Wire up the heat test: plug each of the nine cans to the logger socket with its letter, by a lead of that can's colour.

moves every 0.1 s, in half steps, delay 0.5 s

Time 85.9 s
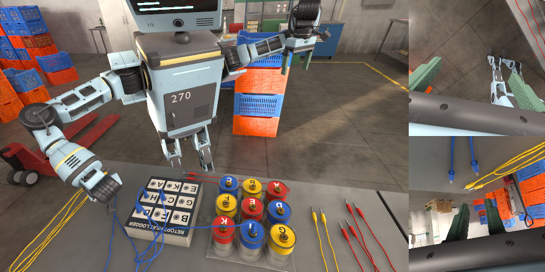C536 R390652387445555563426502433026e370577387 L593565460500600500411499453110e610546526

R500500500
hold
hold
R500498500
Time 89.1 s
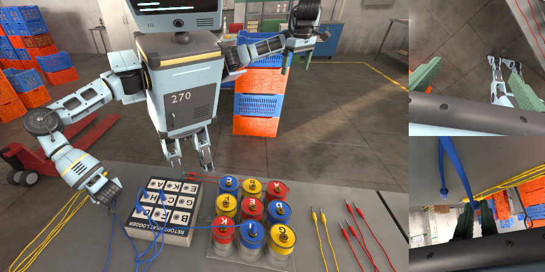C536 R387656394446559561425500433012e363575392 L593565460500600500411499453110e611546526

R602460488474510479500
R604464489472510480500
R604466489472510480500e536482471
R607470487472508480500e543480468
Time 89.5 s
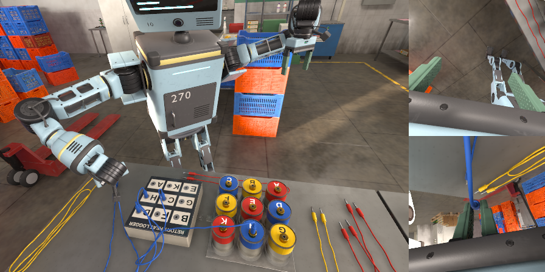C536 R405641392457573553422500437012e363570391 L593566460500600500411500453110e610546526

R607476486472508480500e548484468
R610480485470510479500
R609486486469510481500
R610486485469508481500
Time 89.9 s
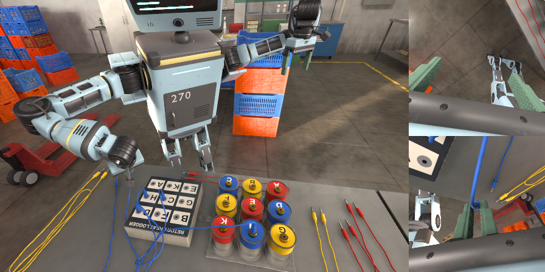C536 R427633390472588539418500443012e369567386 L593565460500600500411500453110e610546526

R610488485469508481500
R610490485467510480500e581488471
R610490485466510482500
R610490485467508485500
